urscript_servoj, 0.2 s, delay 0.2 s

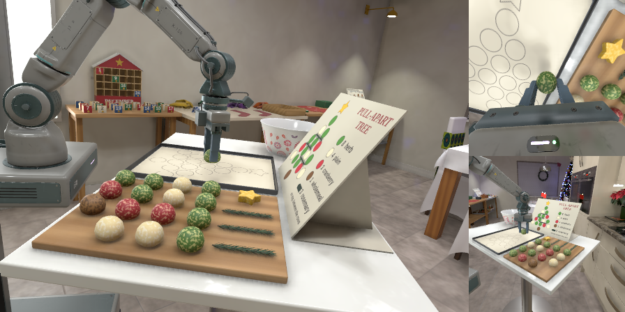R joints -5 27 -30 103 16 54 -42, 527 -156 79, 0 -1 -100, 19 -98 1, 40. Torso joints 506. Base. Camera 412 -912 303, 22 93 -28, 97 -20 10
servoj([-0.0837, 0.4760, -0.5206, 1.8004, 0.2748, 0.9404, -0.7389])
rq_move(162)
set_torso([0.506])
set_base([0.000, 0.000, 0.0000])

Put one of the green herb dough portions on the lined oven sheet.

servoj([-0.1938, 0.6028, -0.5000, 1.5976, 0.3175, 1.0242, -0.5855])
rq_move(163)
set_torso([0.507])
